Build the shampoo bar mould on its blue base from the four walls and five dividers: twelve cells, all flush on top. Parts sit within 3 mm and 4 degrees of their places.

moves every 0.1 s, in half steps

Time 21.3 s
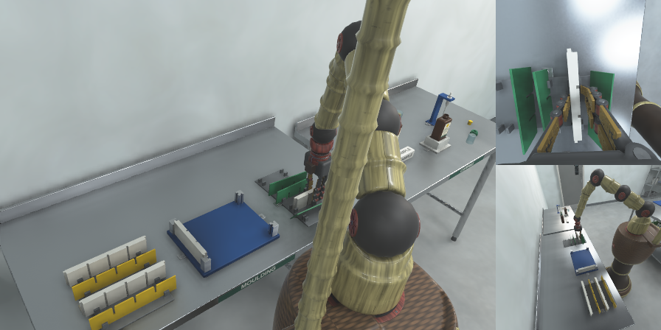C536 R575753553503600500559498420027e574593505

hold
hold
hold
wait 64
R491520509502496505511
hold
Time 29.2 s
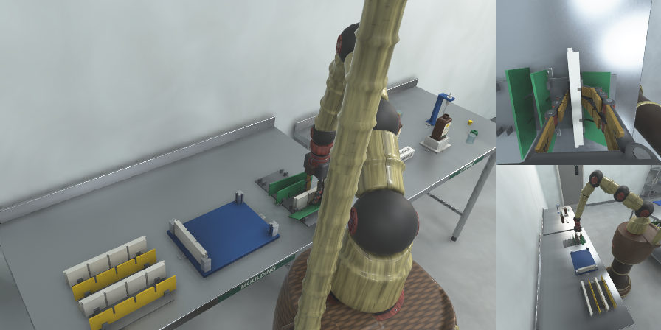C536 R575756554501600500560499420042e574595505

hold
hold
hold
hold
R493498503
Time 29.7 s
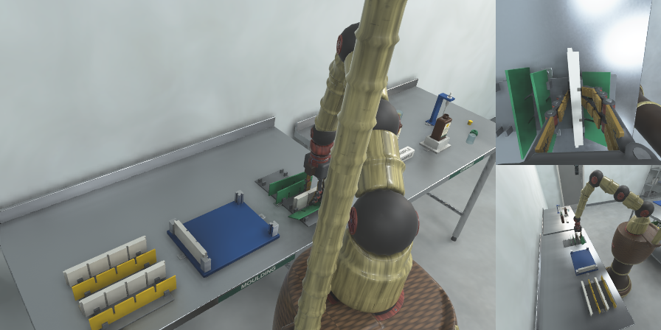C536 R575756554501600500560499420042e574594505

R493490503
R494474505
R493458503
R495448502
R499448494
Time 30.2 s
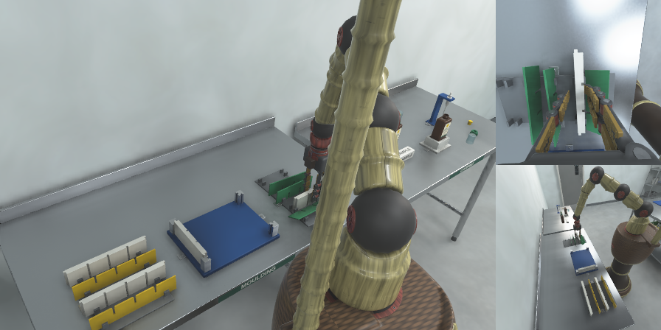C536 R574748555501600501560500420039e574589502

R502466495
hold
hold
hold
hold
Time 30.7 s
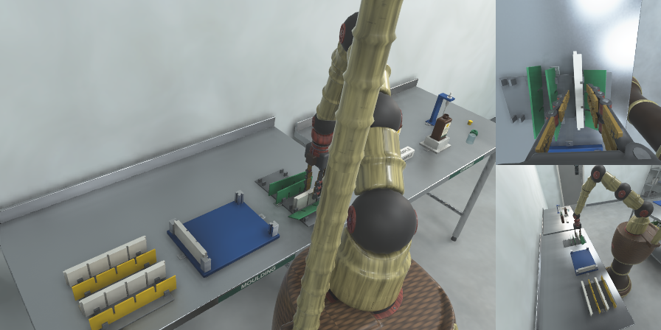C536 R574746555501600500560500420040e574586501

hold
R500500496
R500506496
R501522497
R501534497
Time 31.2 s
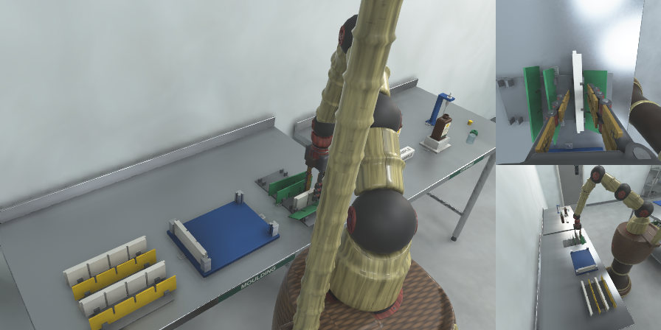C536 R574749555501600500560500420040e575588502

R500540496
R498538496503500501468
R499526498503500501500
R500524496
hold
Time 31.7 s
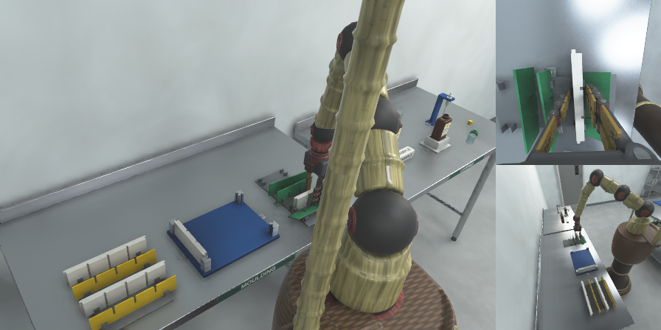C536 R575754555501600500560499420031e575593505

R498522496
hold
hold
hold
hold
hold
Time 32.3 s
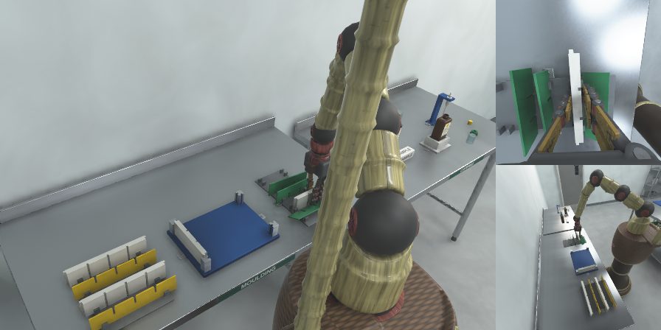C536 R575754554502600500559499420021e574594505

hold
hold
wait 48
R494504501502496504510
R494492501502496504509
R496482500
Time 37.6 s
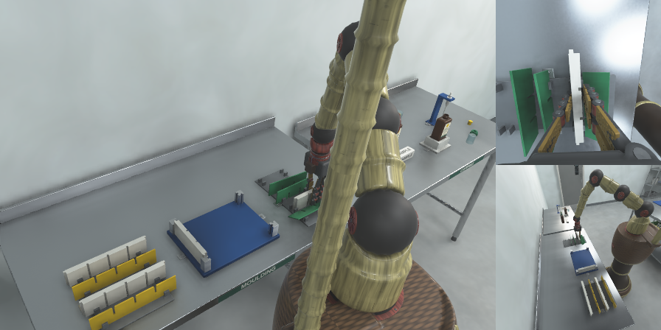C536 R575754555501600499560499420025e574593505

R495472498
R498468495
R499476494
hold
hold
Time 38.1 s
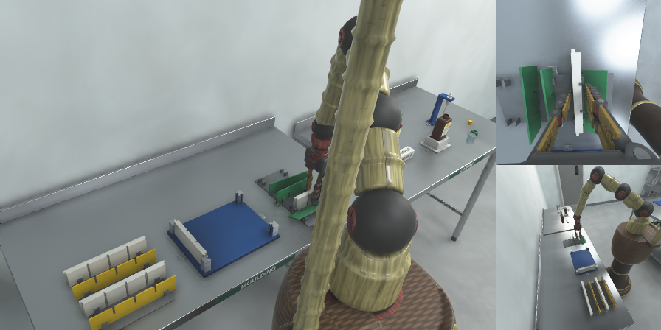C536 R574750554500600501561500420030e575589502

R500498500
hold
R498496496502500499478
hold
R498496496500500500500
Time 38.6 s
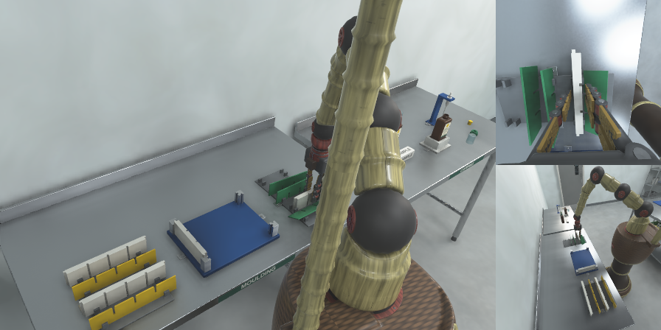C536 R574750554501600501561501420030e575589502

hold
hold
hold
hold
hold
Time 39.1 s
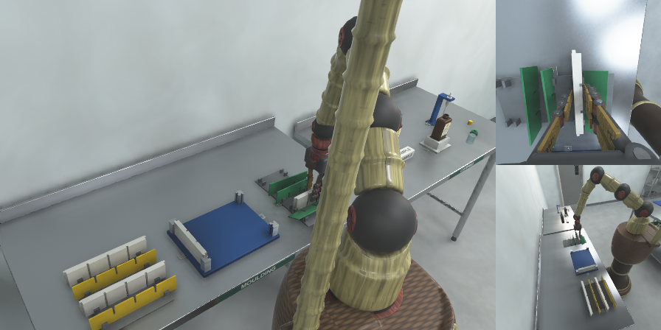C536 R574750554500600501561500420022e575589502

hold
hold
hold
hold
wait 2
R501484497
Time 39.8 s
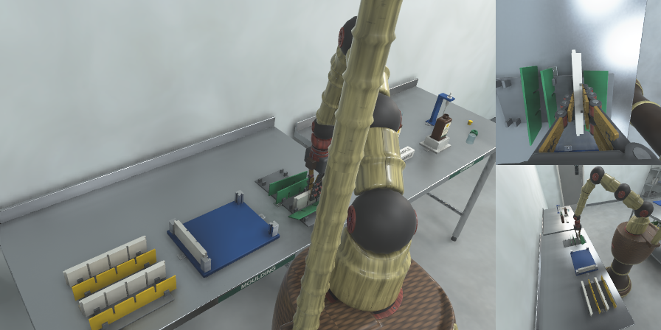C536 R574750554500600501561500420015e575589502

R499466498
R499432498
R498404496500502500500
R493394494500506500500
R487406491500510500500
